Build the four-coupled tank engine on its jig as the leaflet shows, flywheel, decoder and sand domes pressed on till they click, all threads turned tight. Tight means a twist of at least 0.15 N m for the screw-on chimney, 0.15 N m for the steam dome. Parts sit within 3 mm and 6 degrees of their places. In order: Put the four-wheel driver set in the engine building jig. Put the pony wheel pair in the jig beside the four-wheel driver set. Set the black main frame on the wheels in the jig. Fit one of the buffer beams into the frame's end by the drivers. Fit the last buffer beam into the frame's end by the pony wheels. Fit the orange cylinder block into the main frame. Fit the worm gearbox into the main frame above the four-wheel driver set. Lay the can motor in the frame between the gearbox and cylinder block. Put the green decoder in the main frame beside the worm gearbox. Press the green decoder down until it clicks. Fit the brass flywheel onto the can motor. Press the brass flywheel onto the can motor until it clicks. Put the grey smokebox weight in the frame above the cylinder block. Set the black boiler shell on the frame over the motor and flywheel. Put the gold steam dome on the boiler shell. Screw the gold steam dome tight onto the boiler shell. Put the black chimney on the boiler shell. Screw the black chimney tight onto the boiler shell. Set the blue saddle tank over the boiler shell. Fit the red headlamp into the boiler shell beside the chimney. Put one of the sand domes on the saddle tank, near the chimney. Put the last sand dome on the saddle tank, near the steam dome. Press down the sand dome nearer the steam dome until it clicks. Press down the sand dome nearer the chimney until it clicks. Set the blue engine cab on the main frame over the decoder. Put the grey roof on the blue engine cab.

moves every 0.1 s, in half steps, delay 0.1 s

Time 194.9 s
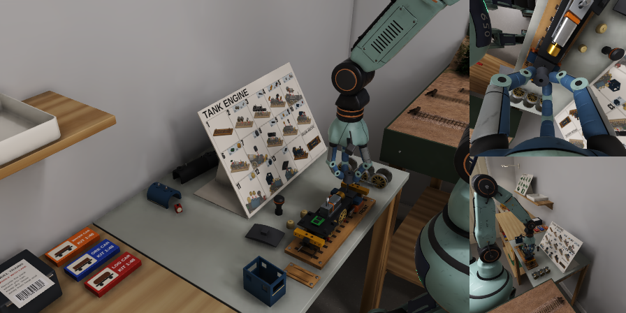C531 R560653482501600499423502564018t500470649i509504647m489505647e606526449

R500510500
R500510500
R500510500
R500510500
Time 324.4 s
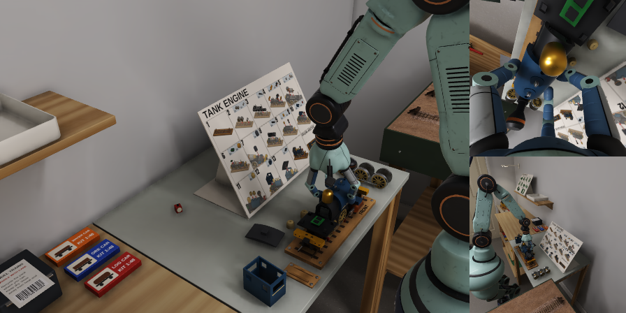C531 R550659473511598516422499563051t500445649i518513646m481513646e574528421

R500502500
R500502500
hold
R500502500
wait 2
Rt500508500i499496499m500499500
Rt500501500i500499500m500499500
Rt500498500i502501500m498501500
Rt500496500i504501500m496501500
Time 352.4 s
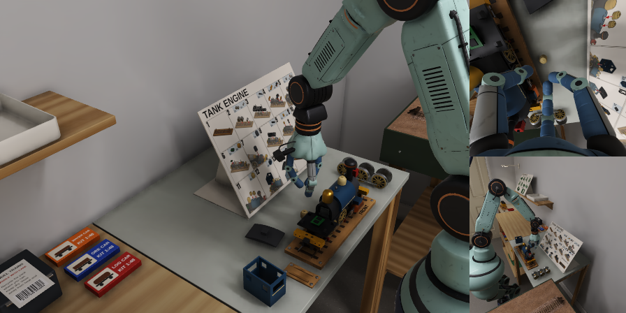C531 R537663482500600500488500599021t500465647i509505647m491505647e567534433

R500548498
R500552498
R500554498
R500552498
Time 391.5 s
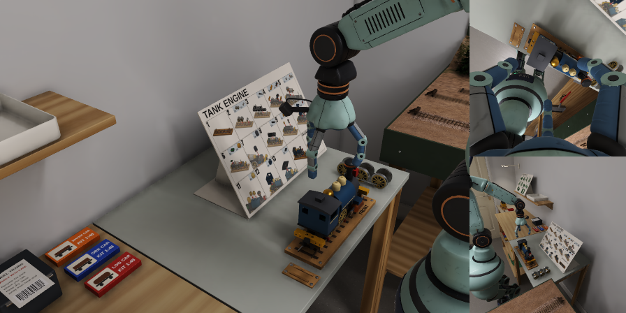C531 R543625455500600502562498578103t500440646i552530646m448530646e597524397

hold
hold
hold
hold
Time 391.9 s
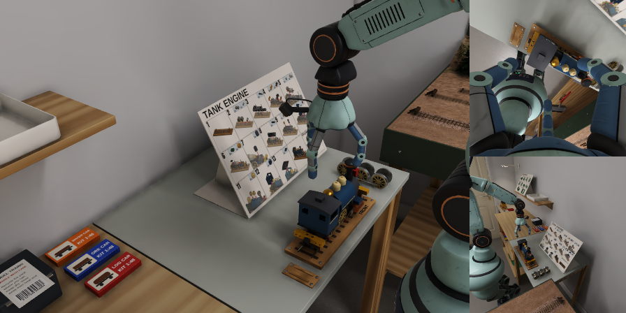C531 R543626455500600502562498578103t500440646i552530646m448530646e597524397

hold
hold
hold
hold
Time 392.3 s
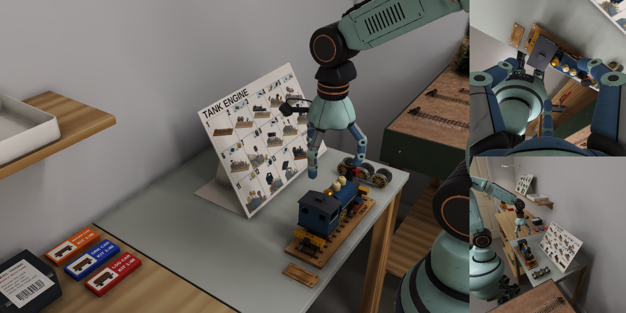C531 R543626455500600502562498578103t500440646i552530646m448530646e597524397

done
